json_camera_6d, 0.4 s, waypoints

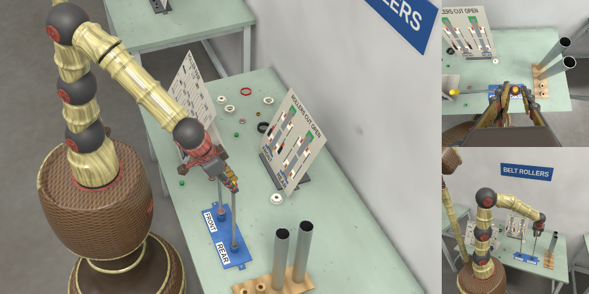R 31 109 1484, 41 52 75, 34 68 -65, 27. Base. Camera 1539, -3 -68 -73
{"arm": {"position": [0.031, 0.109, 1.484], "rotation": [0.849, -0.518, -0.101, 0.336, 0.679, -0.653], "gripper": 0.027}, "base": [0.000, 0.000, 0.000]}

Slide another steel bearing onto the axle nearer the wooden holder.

{"arm": {"position": [0.029, 0.115, 1.487], "rotation": [0.821, -0.549, -0.156, 0.330, 0.680, -0.655], "gripper": 0.017}, "base": [0.000, 0.001, 0.000]}
